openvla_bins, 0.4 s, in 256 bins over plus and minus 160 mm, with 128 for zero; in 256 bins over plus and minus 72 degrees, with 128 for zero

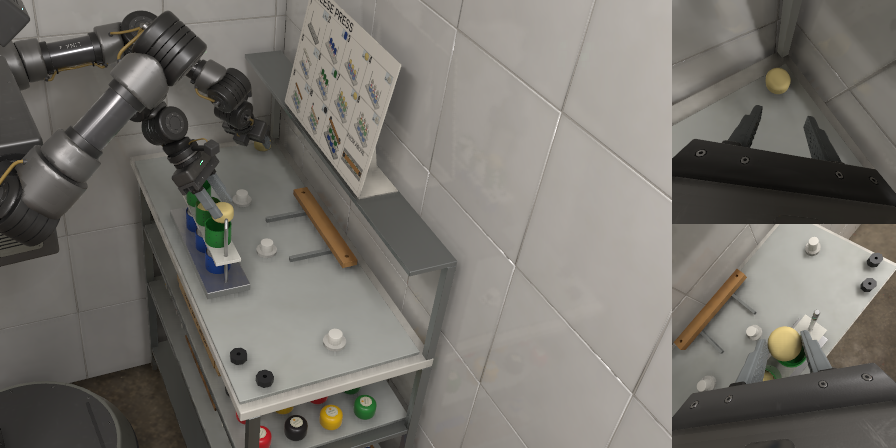R -247 -39 1705, 49 77 40, -26 57 -78, 46. L -217 -224 2138, 16 26 95, 93 29 -24, 59. Base. Camera 1219, 9 -79 -60

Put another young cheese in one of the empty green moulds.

122 130 128 128 128 128 101 134 103 175 132 122 122 137 128 128 128
